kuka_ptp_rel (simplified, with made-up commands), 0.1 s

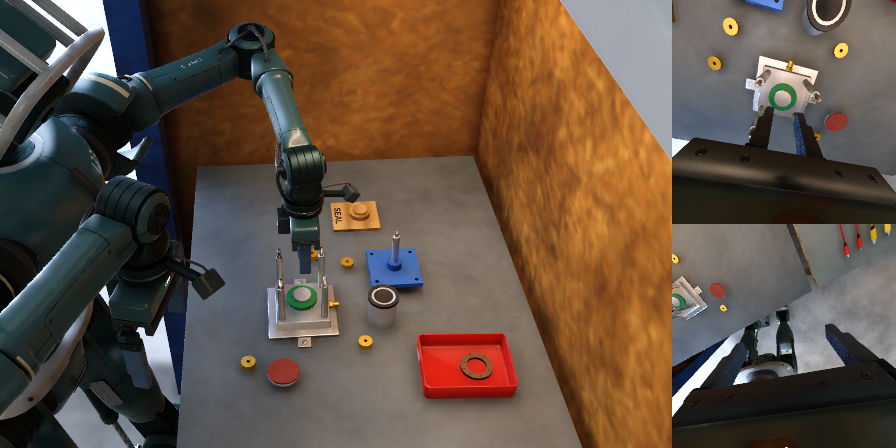R joints 132 53 -96 125 -53 98 -106, 299 -186 366, 0 0 -100, 0 -100 0, 110. L joints 97 55 -105 118 -91 80 -101, 394 215 141, 0 0 -100, 27 -96 0, 29. Torso joints 448. Base. Camera 610 -768 1105, -12 74 -66, 98 17 2

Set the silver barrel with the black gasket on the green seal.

R: PTP_REL {A1 0.18, A2 -0.04, A3 0.12, A4 -0.25, A5 0.23, A6 0.24, A7 -0.08}
L: PTP_REL {A1 1.98, A2 -1.73, A3 -1.39, A4 -3.57, A5 1.87, A6 -0.38, A7 -2.24}
L: GRIP(0.1)
SET_torso({t1 -2.0})
